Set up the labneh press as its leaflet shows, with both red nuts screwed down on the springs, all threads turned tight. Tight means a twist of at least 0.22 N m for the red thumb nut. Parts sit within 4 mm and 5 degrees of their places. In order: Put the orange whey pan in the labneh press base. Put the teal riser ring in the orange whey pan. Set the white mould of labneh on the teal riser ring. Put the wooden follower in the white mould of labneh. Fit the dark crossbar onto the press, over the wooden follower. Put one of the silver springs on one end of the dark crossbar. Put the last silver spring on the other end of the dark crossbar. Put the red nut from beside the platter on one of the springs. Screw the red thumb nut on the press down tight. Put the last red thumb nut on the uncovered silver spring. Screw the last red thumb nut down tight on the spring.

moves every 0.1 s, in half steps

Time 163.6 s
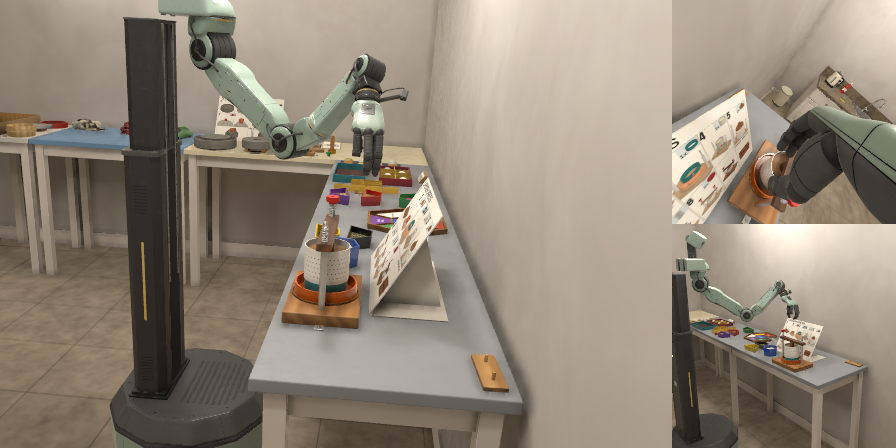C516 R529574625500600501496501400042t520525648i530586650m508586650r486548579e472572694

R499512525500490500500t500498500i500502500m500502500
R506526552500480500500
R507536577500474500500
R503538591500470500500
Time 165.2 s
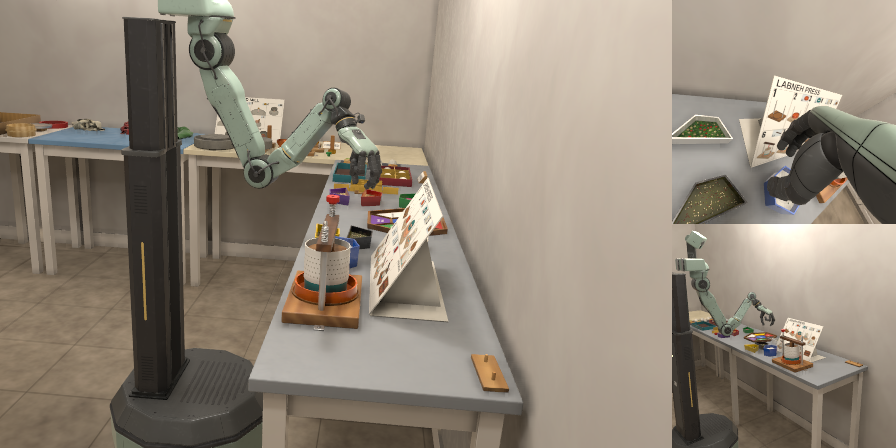C516 R529601702500600500564500424046t520523648i530588650m508588650r486548579e446605734

R497524602501480501500
R497522602503480500500
R495522602503482500500
R495520602501484501500
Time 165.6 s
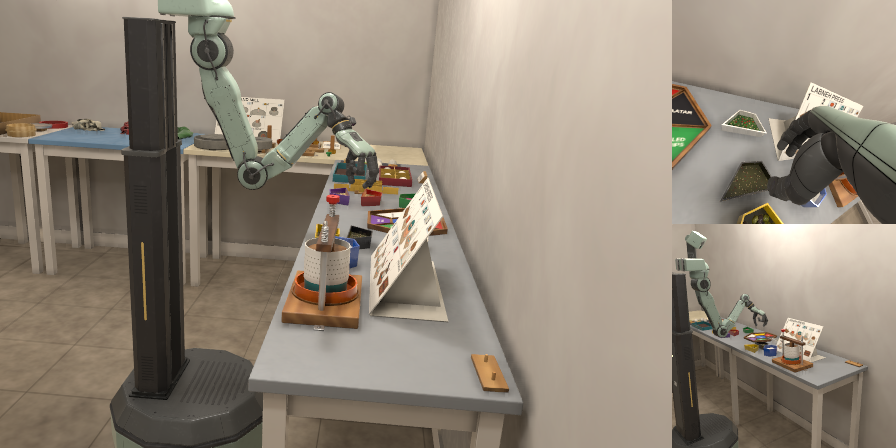C516 R528606725500600500575500434046t520523648i530588650m508588650r486548579e440608742

R495518602501484501500
R495518602503484500500
R493518603501484499500
R493516603501484499500
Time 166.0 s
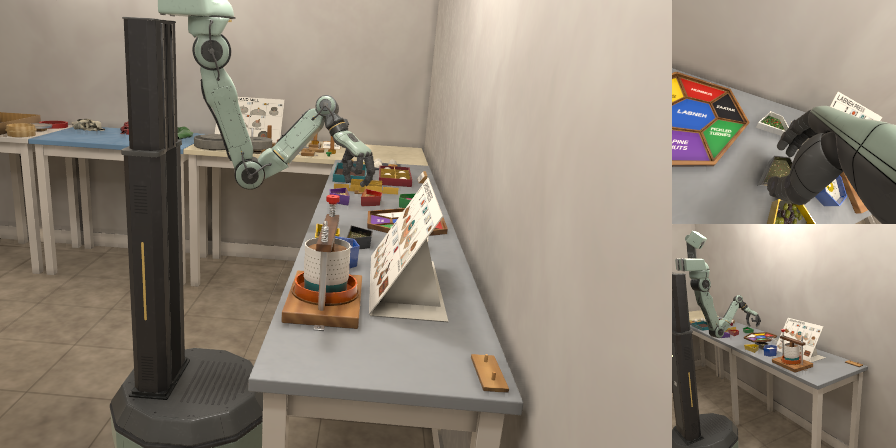C516 R526610748500600499583500444046t520523648i530588650m508588650r486548579e435609749

R493514603503486500500
R492514602501488501500
R493514603501486501500
R493512603503486500500
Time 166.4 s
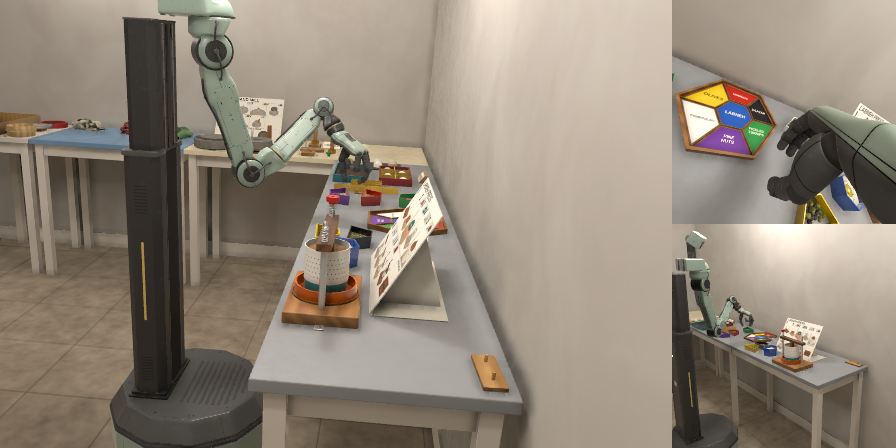C516 R524613771500600499588500453046t520523648i530588650m508588650r486548579e434609755

R492512602503488500500
R492512602501488501500
R493514603500486500500
R493514603501486499500
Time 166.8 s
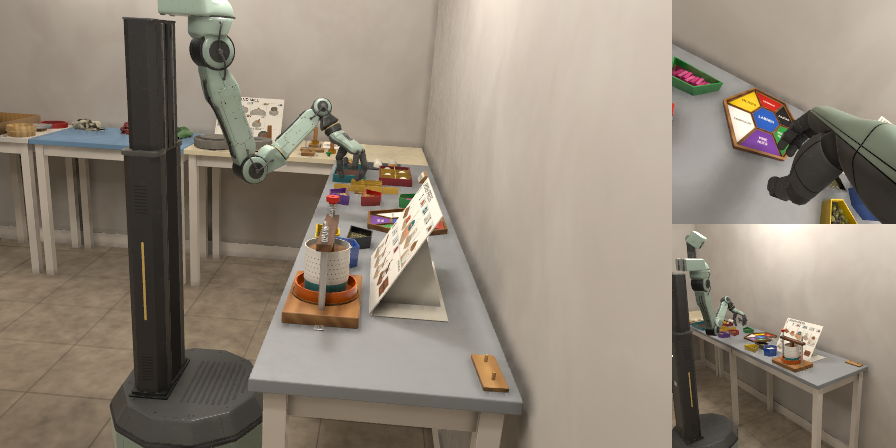C516 R523616794500600499592500462046t520523648i530588650m508588650r486548579e434607762

R490514603503488500500
R490512603503488500500
R492514602503486500500
R493514603503486500500
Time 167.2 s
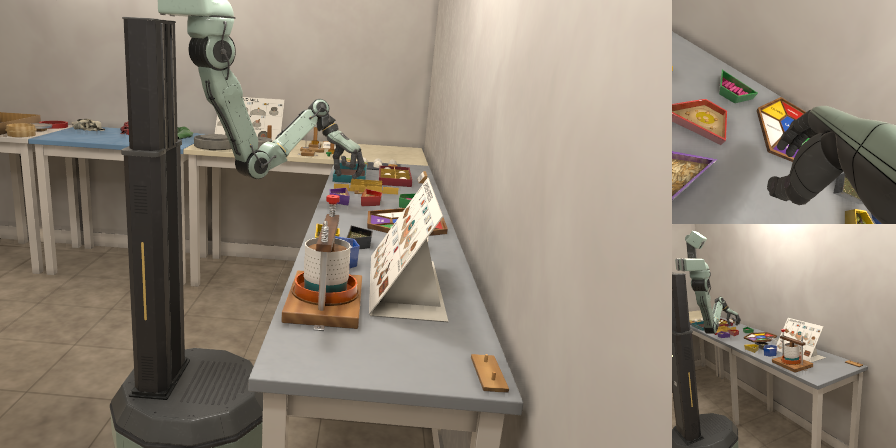C516 R520619818500600500596500471046t520523648i530588650m508588650r486548579e436605771

R492516602500486500500
R492516602501486499500
R490516603503484500500
R491516595503486500500
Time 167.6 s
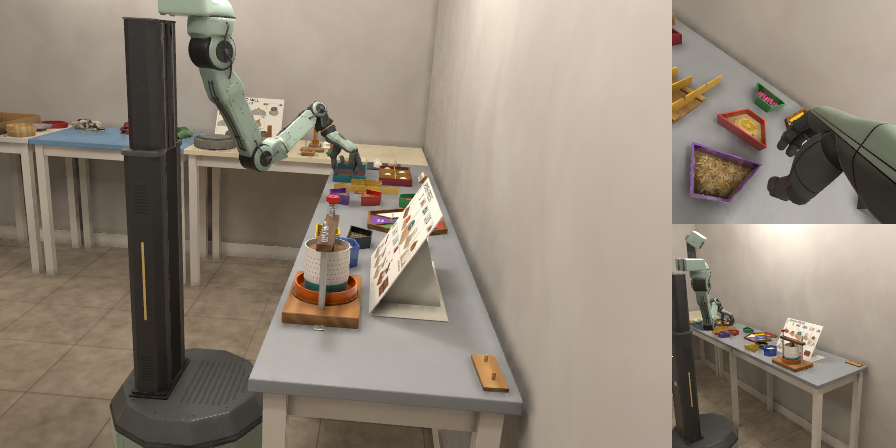C516 R518623841500600499598500482046t520523648i530588650m508588650r486548579e438600781

R496510556503492500500
R500502517
hold
hold
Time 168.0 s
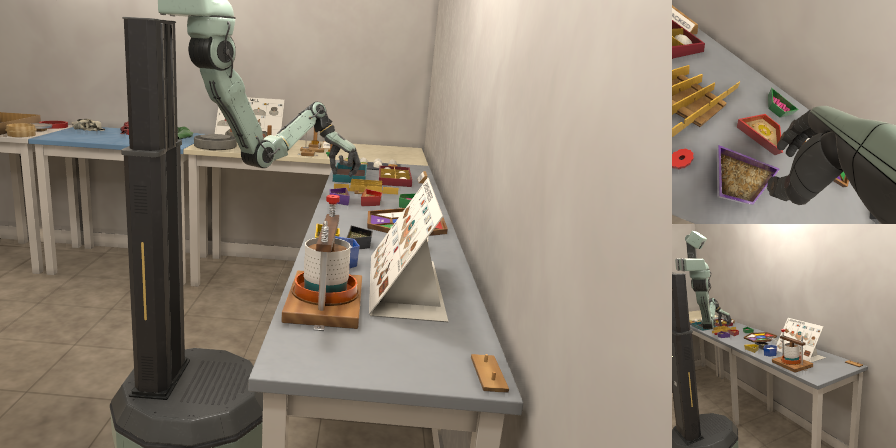C516 R517624848500600500599500485046t520523648i530588650m508588650r486548579e438599785

hold
hold
R501500499
R502500496
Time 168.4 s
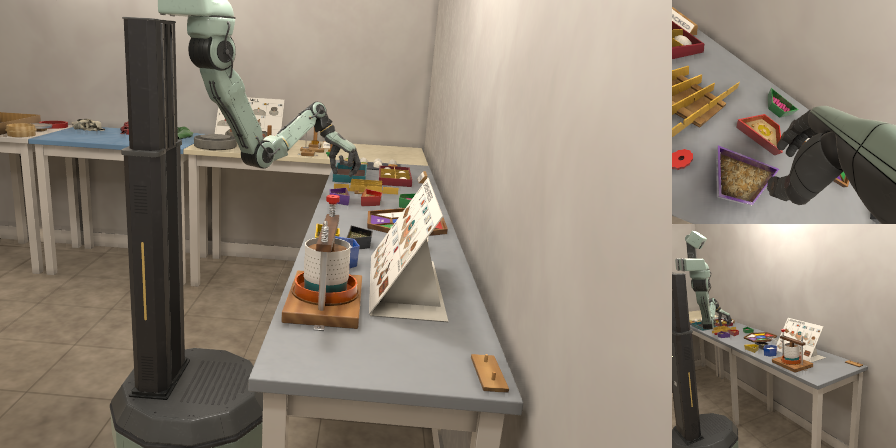C516 R518624848500600501599500485046t520523648i530588650m508588650r486548579e438599785

hold
hold
hold
R493510545499492499500
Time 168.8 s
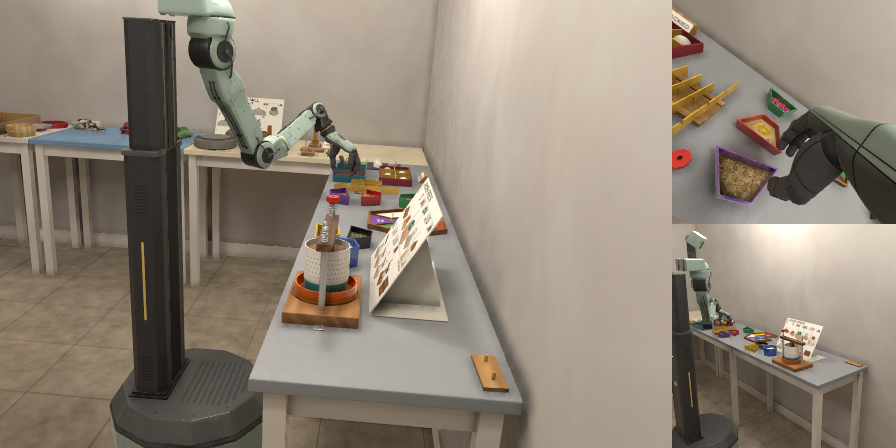C516 R518624848500600501599500485046t520523648i530588650m508588650r486548579e438599784

R489520587499484499500
R487526603500480500500
R486534602500478500500
R484546590501476499500
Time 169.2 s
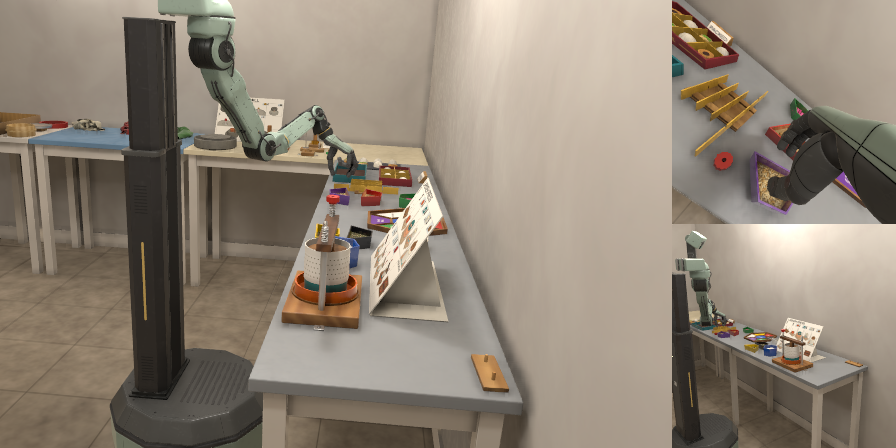C516 R515630868500600499600500500046t520523648i530588650m508588650r486548579e439593794

R485558577503476500500
R491558558503482500500
R500550538503490500500
R501532521
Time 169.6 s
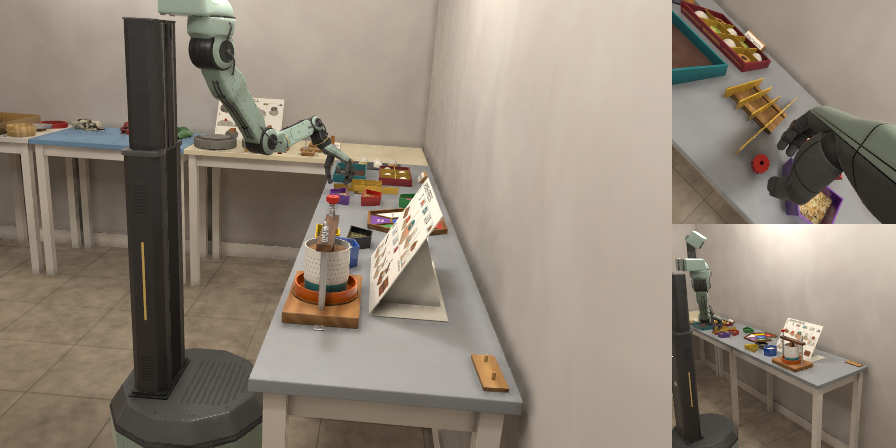C516 R513642881500600499599501513046t520523648i530588650m508588650r486548579e440589800

R500512508
hold
hold
R500500500
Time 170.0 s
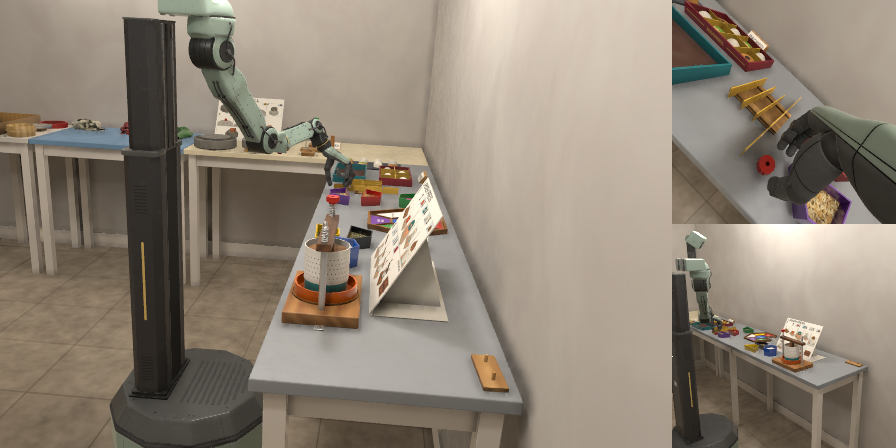C516 R513644882500600500599500513046t520523648i530588650m508588650r486548579e440589800

hold
hold
hold
hold
hold
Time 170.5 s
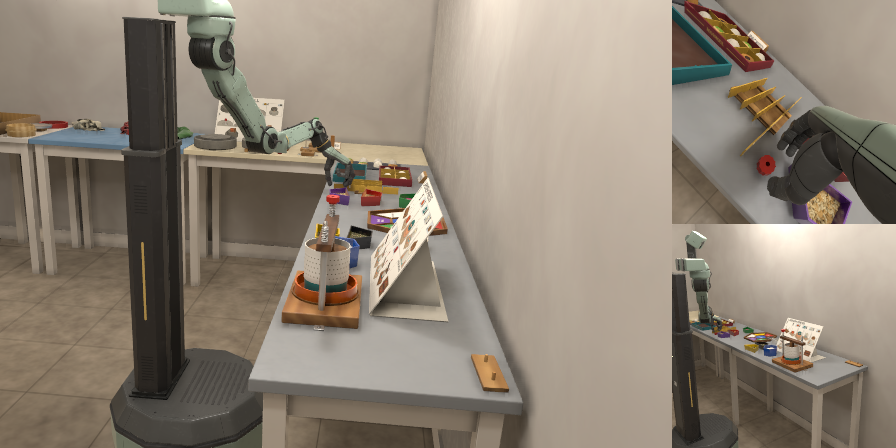C516 R513644883500600500599500513046t520523648i530588650m508588650r486548579e440589800

R500520506
R498538510
R501540513
R504534513
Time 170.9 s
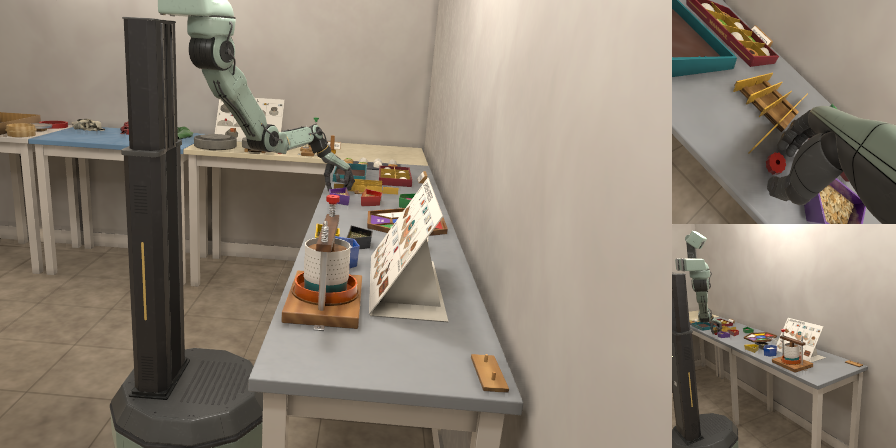C516 R514652885500600500599500513046t520523648i530588650m508588650r486548579e441587802

R501518507
R499504501
hold
hold
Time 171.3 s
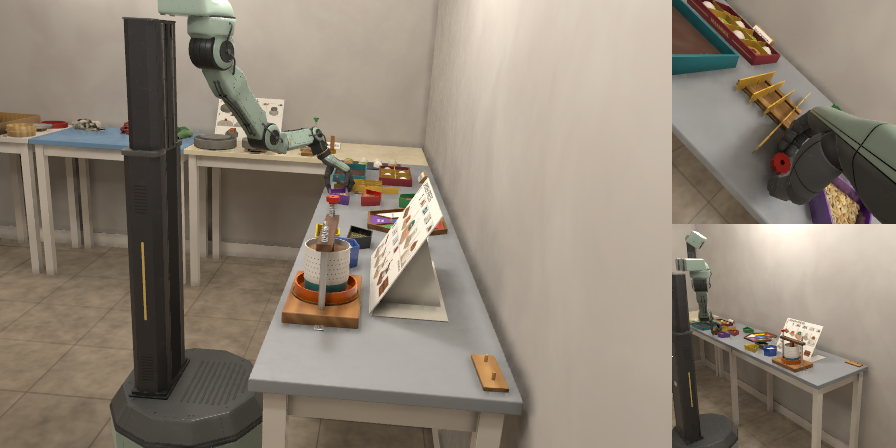C516 R513653885500600500599500513046t520523648i530588650m508588650r486548579e441586803

Rt500503501i500496500m500496500
Rt500505501i500495500m500495500
Rt500505500i500494500m500495500
Rt500506500i500494500m500495500
Rt500505500i500494500m500495500
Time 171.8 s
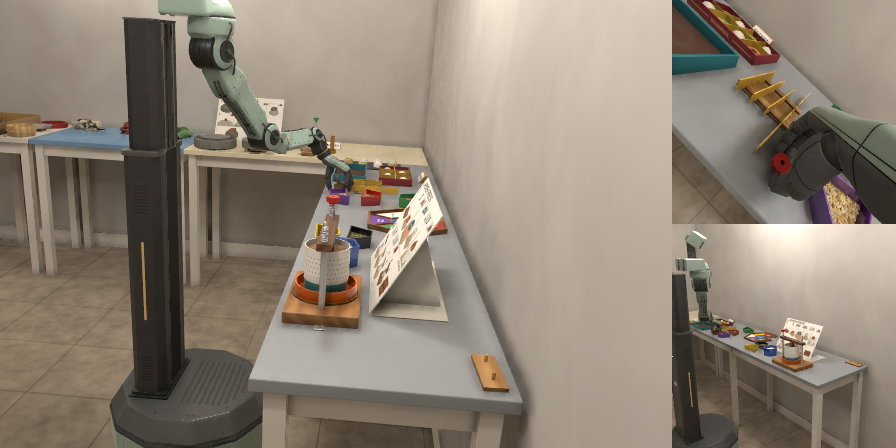C516 R514653885500600500599500513035t520529649i530582650m508583650r486548579e441586803

Rt500504500i500494500m500495500
Rt500505500i500494500m500495500
Rt500500499i500499500m500495500
Rm500494499
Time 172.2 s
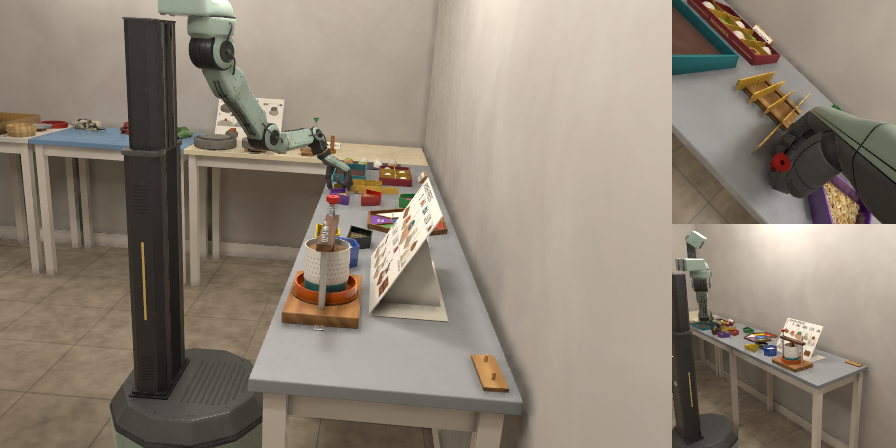C516 R514653885500600500599500513028t520531649i531578651m508577650r486548579e441586803

Rt500506499i500496499m500499499
Rt501512498i500493498m500498498r500500497
Ri500494499m500499499r500500496
Rt501511498m499496499
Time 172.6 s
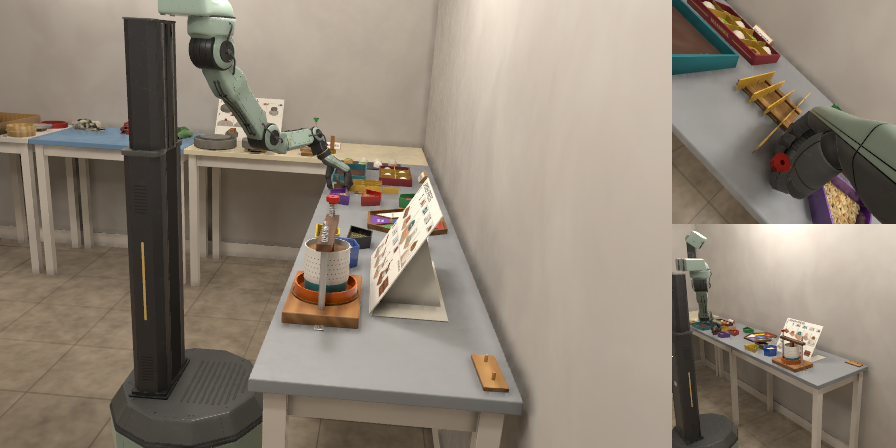C516 R513653885500600500599500513026t519532649i531577650m509577650r486548577e441586803

Rt501511498r500500497
Ri498493498r500500497
Rr500500497
Rt501511498m500495498r500501497
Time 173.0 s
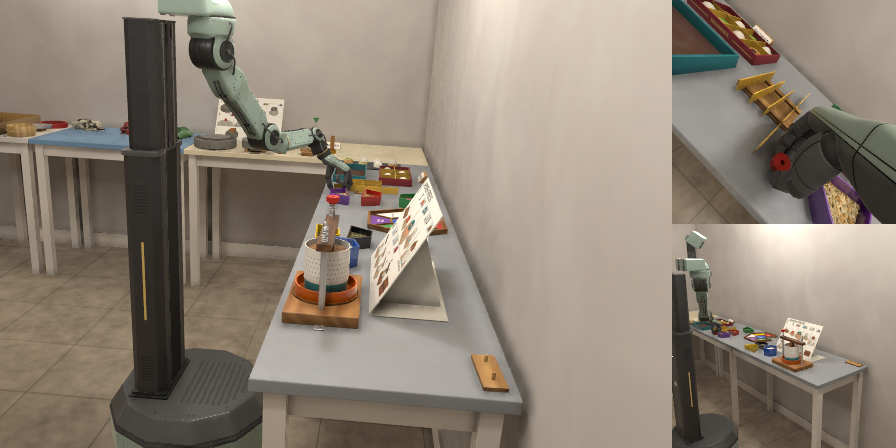C516 R513653885500600500599500513026t519532649i531577651m508576650r486548573e441586803

R499484499t501512497r500501497
R496458498500498500500r500501497
R488442490500496500500t501513497r500501497
R479440475500494500500i499492498
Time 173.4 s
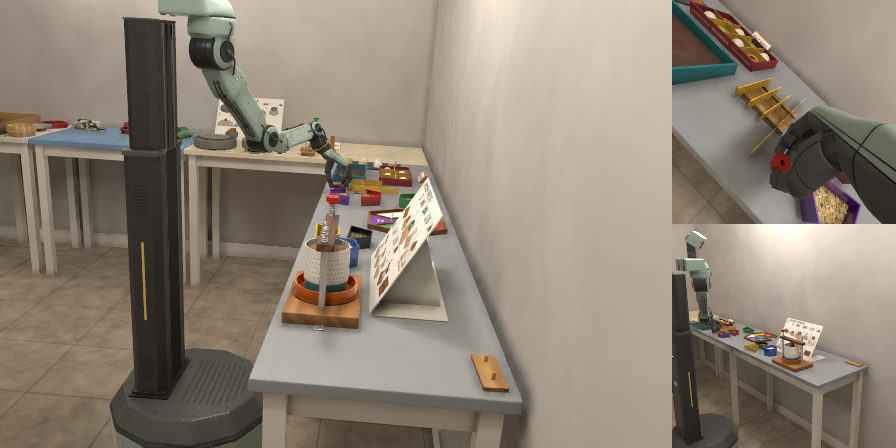C516 R512645885500600500599500515025t519532649i531577651m508576650r486550569e440588801

R477444458500494500500t501514497m500495498r500501498
R488456432r500502499
R500468407
R506474395
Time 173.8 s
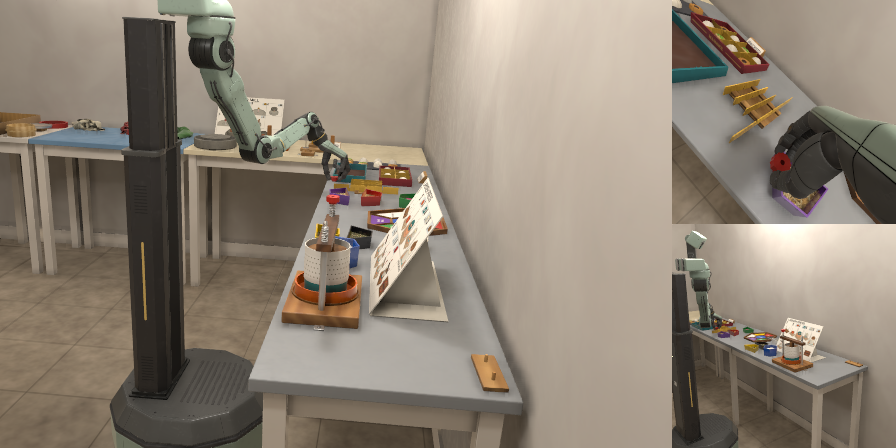C516 R509635870500600501598499517025t519532649i531577651m508576650r486552568e435597789

R510474394499502501500
R510476394497504500500
R508478396497504500500
R510478394499504501500
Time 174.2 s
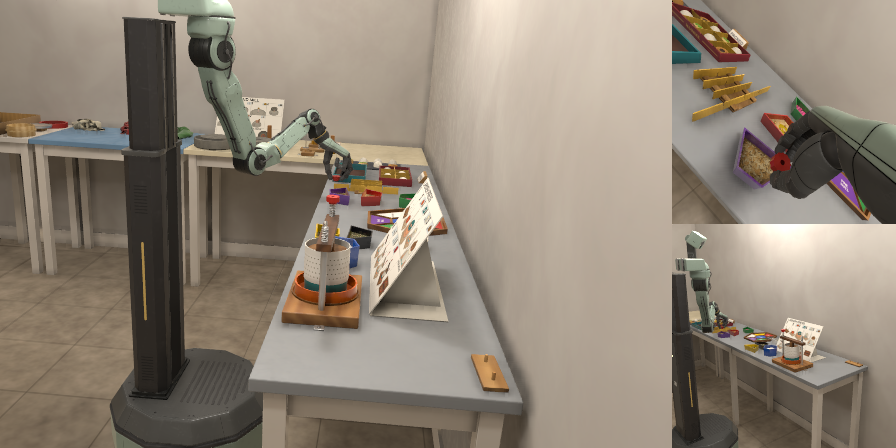C516 R511629847501600501599499516025t519532649i531577651m508576650r486552568e432605775

R513478394499504501500
R513478394499504501500
R513478394499506501500
R511480396
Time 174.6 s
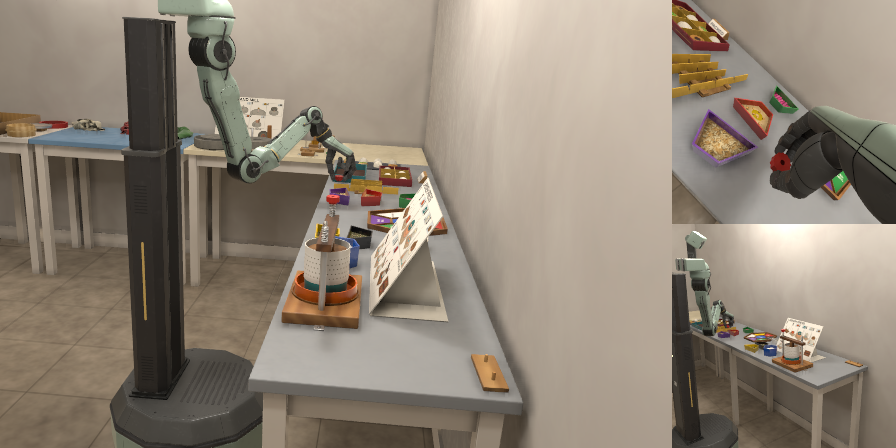C516 R514624824500600501599500512025t519532649i531577651m508576650r486552568e429609764

R511480396497504500500
R513478394497504500500
R513478394499504501500
R513480394499506501500
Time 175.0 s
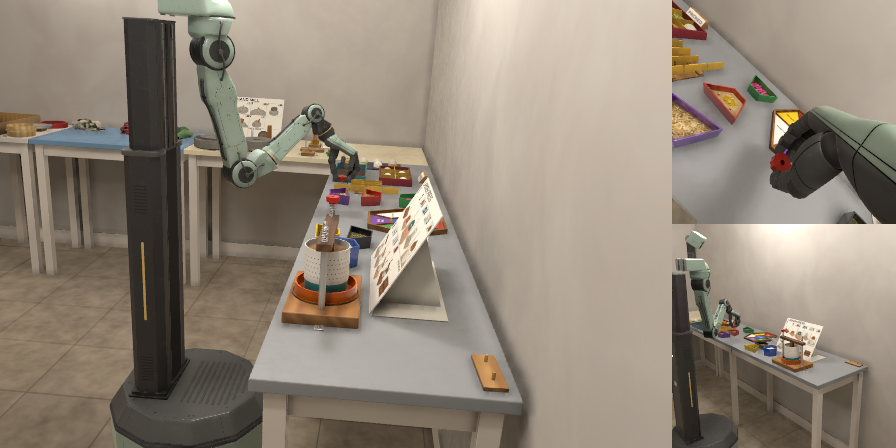C516 R516619801500600501600500510025t519532649i531577651m508576650r486552568e426611755

R513480394497506500500
R513478397497504500500t502514497i499491497
R513478397499504501500
R513480397500506500500
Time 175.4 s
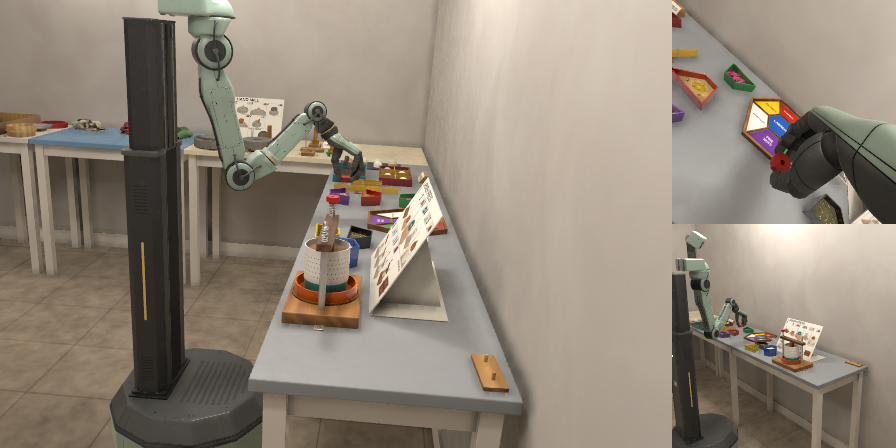C516 R519614777500600501600500506025t519532649i531576650m508576650r486552568e426611749

R513480397
R511478396497504500500
R513478397497506500500
R513480397
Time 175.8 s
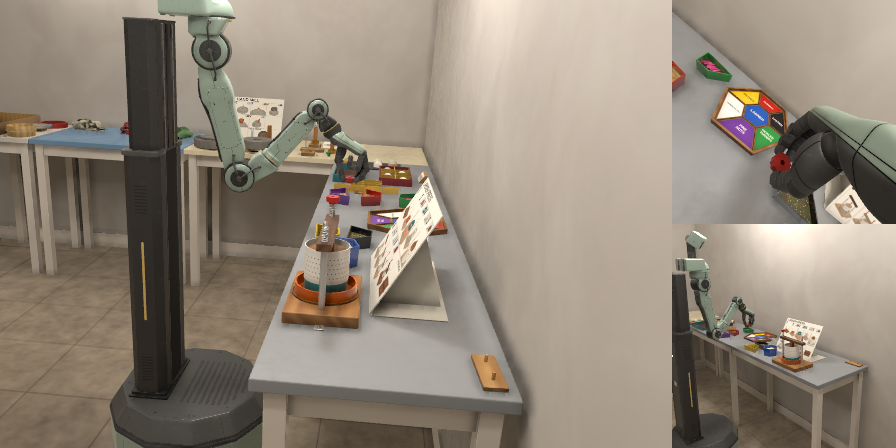C516 R522610754500600501600500503025t519532649i531576650m508576650r486552568e429611744

R511480396499504501500
R511478396499506501500
R511480396497506500500
R510480397499506499500
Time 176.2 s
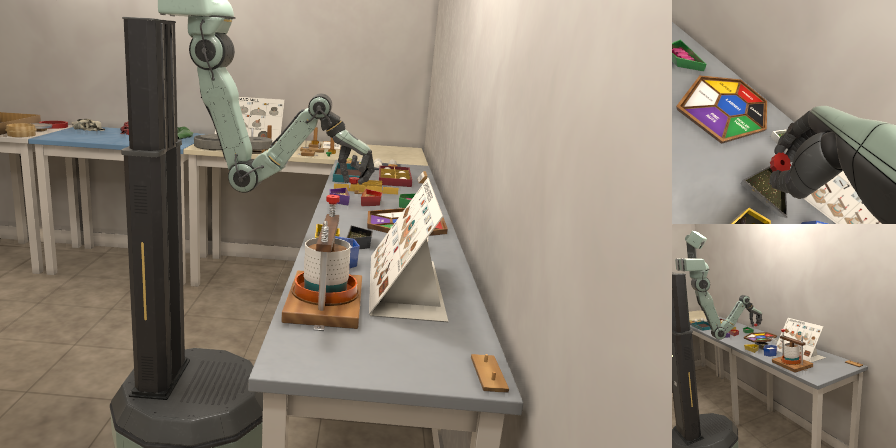C516 R524605730500600500600500499025t519532649i531576650m508576650r486552568e435609737

R508480398
R508478396499504501500
R508478396499506501500
R508480396499506499500
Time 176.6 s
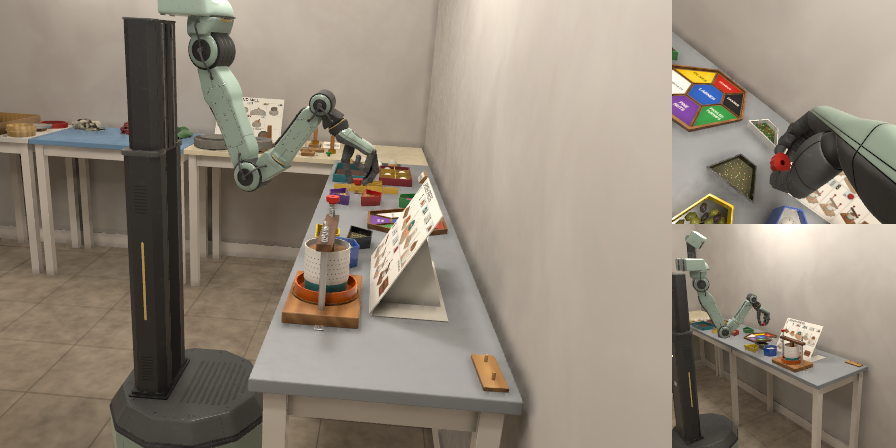C516 R526600707500600501600500496025t519532649i531576650m508576650r486552568e442605727

R507480397499504499500
R504480397497504500500
R504480397497506500500
R503480395500506500500
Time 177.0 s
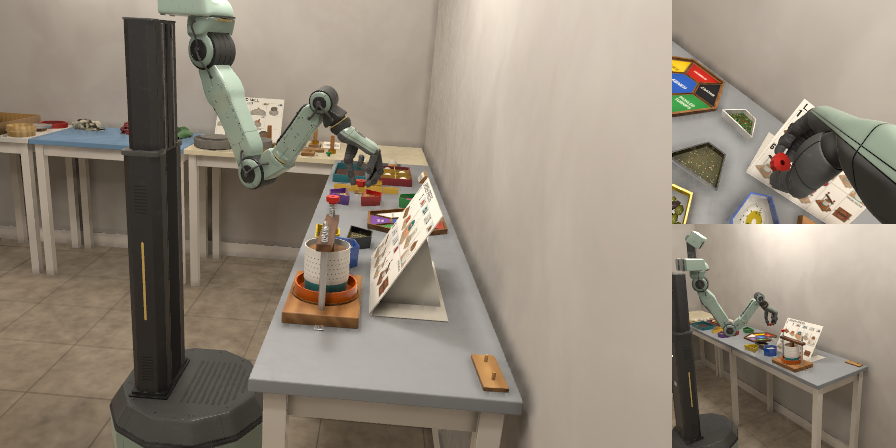C516 R527596684500600500600500492025t519532649i531576650m508576650r486552568e447600714

R503480395500506500500
R500482395
R498482397499504499500
R497480398499506499500
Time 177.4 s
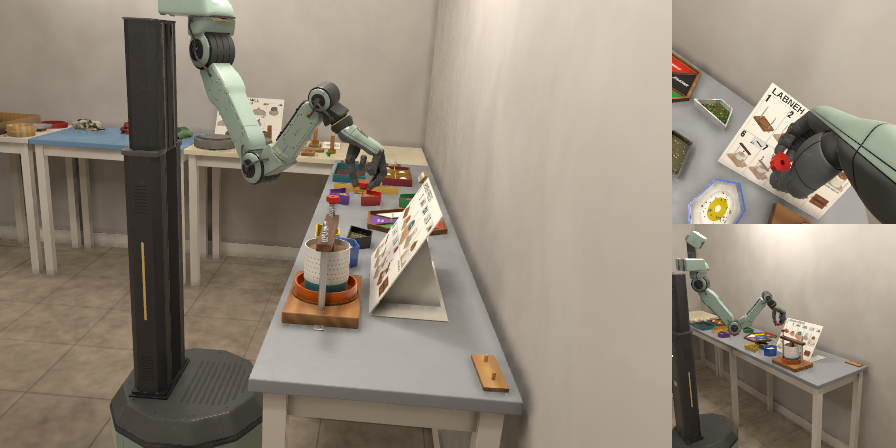C516 R528592660500600501599500489025t519532649i531576650m508576650r486552568e451593701

R496482397497506500500
R493482397497506500500
R490482396499506499500
R487484396499506499500
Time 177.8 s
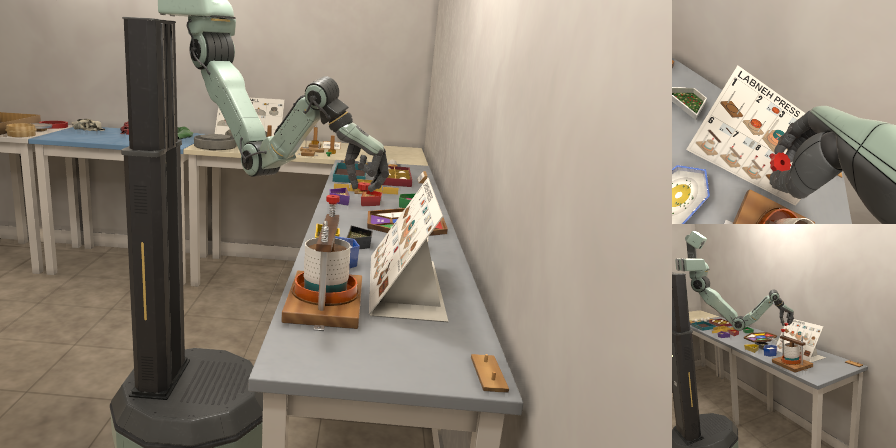C516 R526588637500600501599500485025t519532649i531576650m508576650r486552568e452584687

R485484403497506500500
R490490443
R498496483
hold
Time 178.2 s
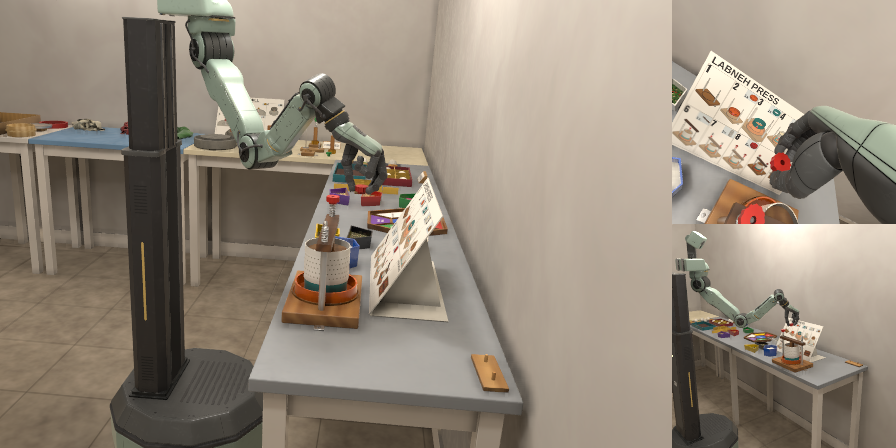C516 R524586623500600500598500482025t519532649i531576650m508576650r486552568e452578680

hold
hold
hold
R488496456500504500500
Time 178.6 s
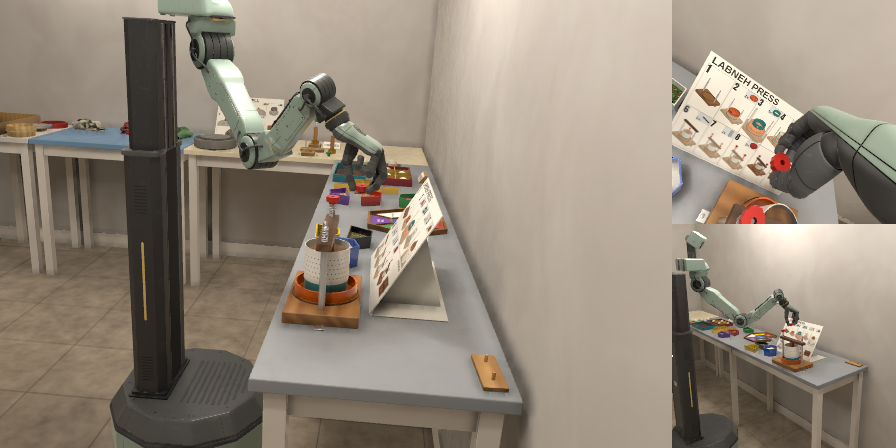C516 R524586623500600500598500482025t519532649i531576650m508576650r486552568e452578680

R475490413500506500500
R463488397501506499500
R456490398500506500500
R453492401499506499500
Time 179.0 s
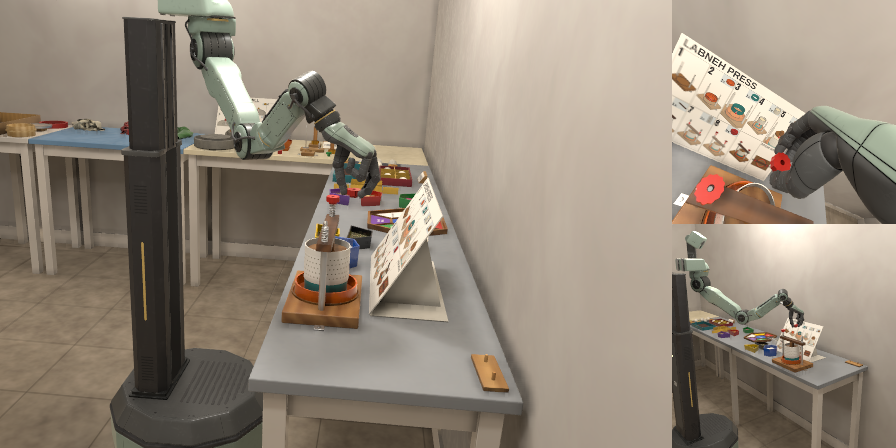C516 R517584602500600501598500478025t519532649i531576650m508576650r486552568e449568669

R454496405499506499500
R454502405499506501500t503514496i498491497
R459508407497506500500
R465518426499506499500
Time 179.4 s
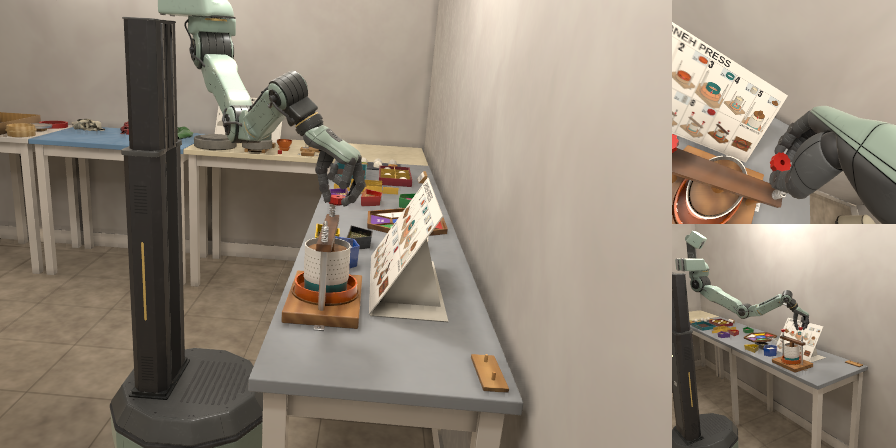C516 R507584581500600501597500474025t520532649i531576650m508576650r486552568e444555658

R476526448
R488520473497502500500
R496508490497502500500
hold
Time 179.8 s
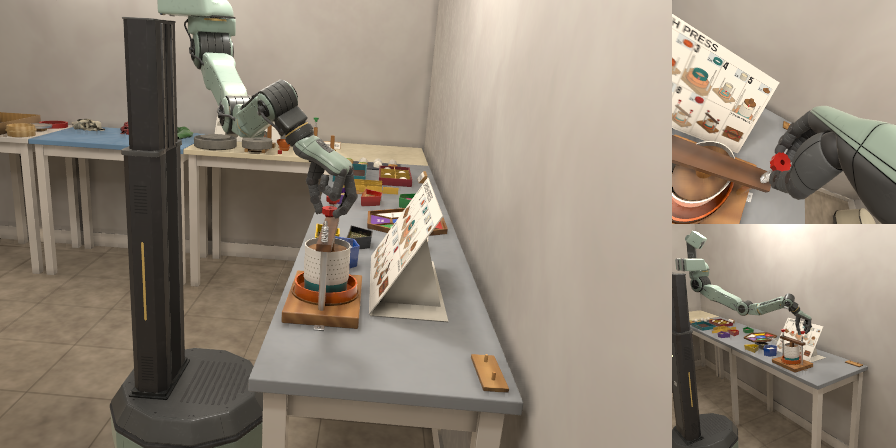C516 R504589574500600501596500472025t520532649i531576650m508576650r486552568e441550655

hold
hold
hold
hold
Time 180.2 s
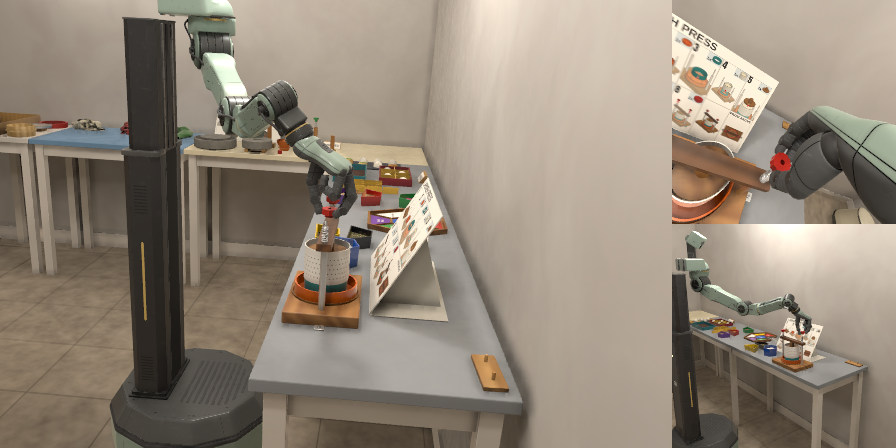C516 R504589574500600500596500472025t520532649i531576650m508576650r486552568e441550655

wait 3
Rt501514497
hold
hold
R497500500
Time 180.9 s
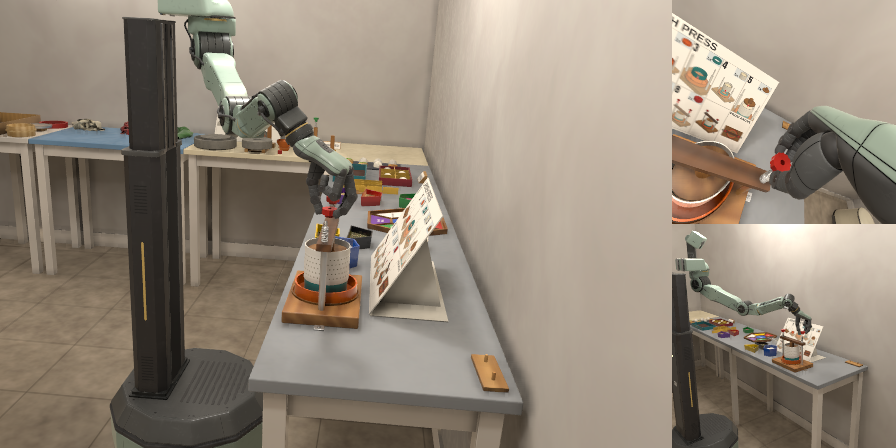C516 R504589574500600500596500472025t520532649i531576650m508576650r486552568e441550655

R493502498
R490504498
R493506498
R497508500
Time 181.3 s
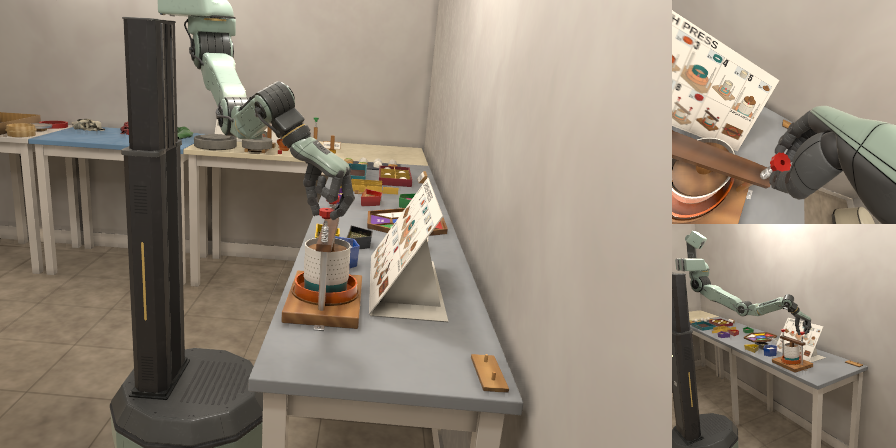C516 R502590573500600500596500472025t520532649i531576650m508576650r486552568e441551655

R500510500
R500510500
R500510500
R500510500
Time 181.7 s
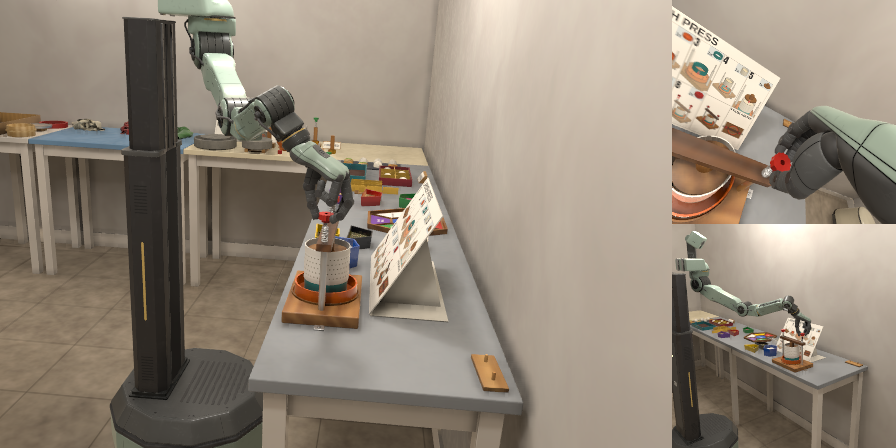C516 R502592573500600500596500472025t520532649i531576650m508576650r486552568e440551655

R501512501
R501510501
hold
hold
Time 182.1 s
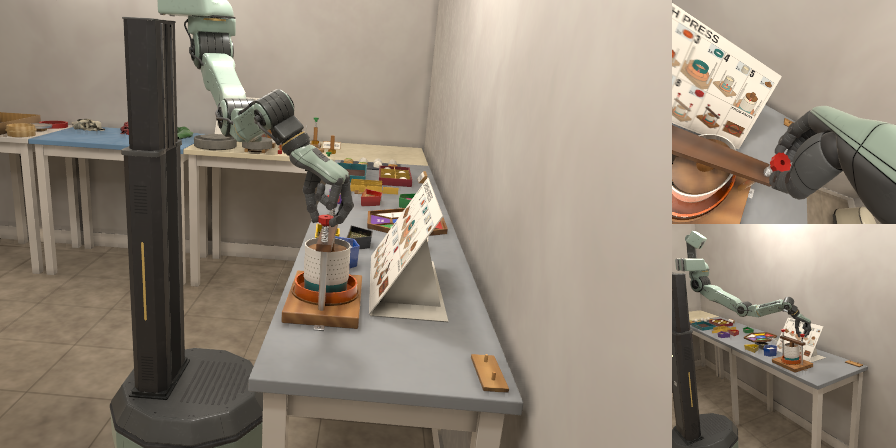C516 R502593573500600500596500472025t520532649i531576650m508575649r486552568e440552655

R500502500500524500500
R500502500500546500500
R500502500500554500500
R500502500500556500500
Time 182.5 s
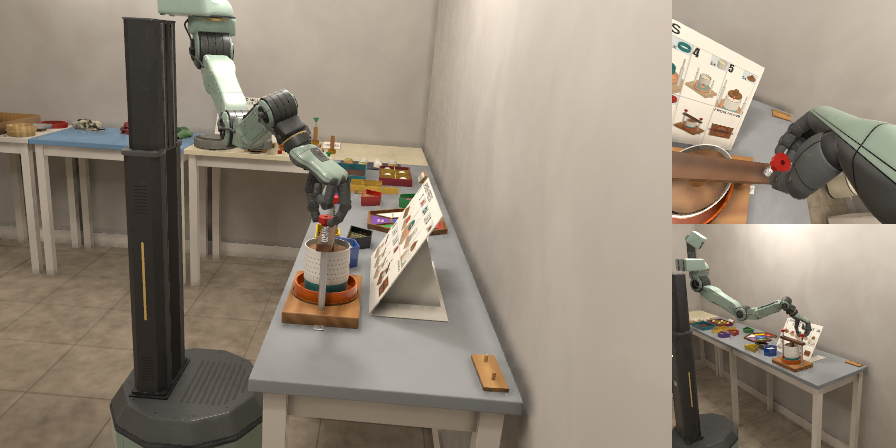C516 R502593573501600500584500446025t519532649i531576650m508576649r486552568e441561661

R501502499500562500500
R501502499500570500500
R503502500499566501500
R501502499499542501500
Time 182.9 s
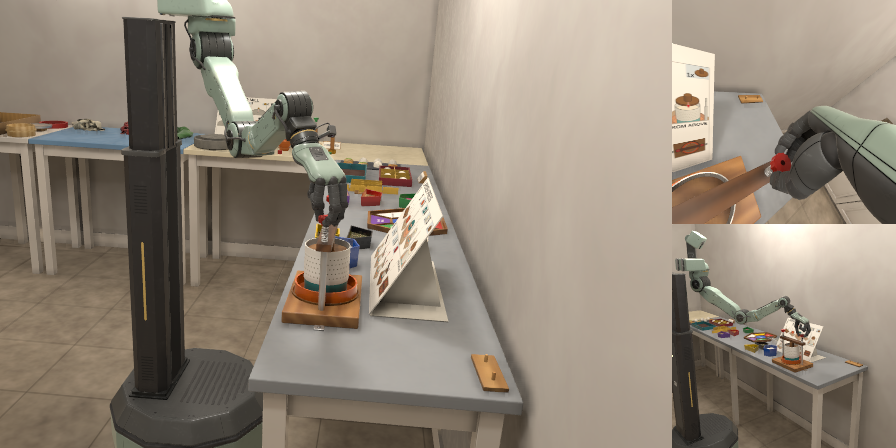C516 R502594573501600500549500413025t519532649i531576650m508576649r486552568e445568668

hold
hold
hold
Rt501508499i499496499m500498500
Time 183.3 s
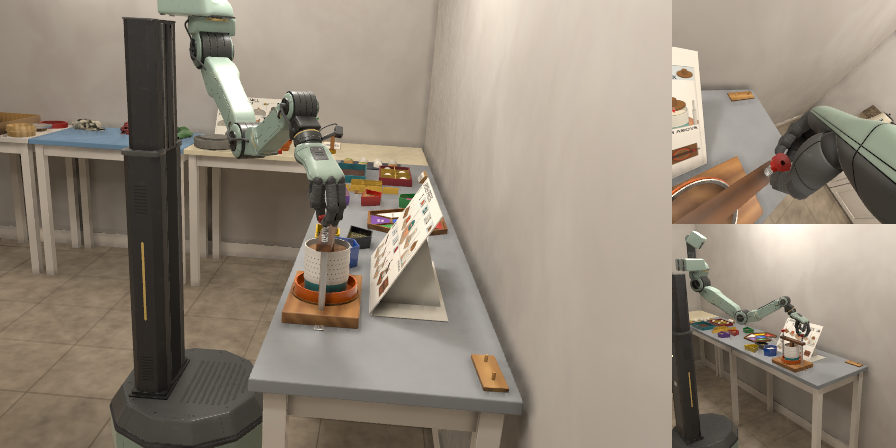C516 R502594573501600500543500410026t519531649i531576650m508576650r486552568e446569668

Rt499500500i500499500m500500501
Ri500501500m500501500
Rt500500499
Rt501500500i500501500m500502500
Rt500499500i500502500m500502500
Rt501496500i500506500m500505500r500500501
Ri500506500m500506500r500498505
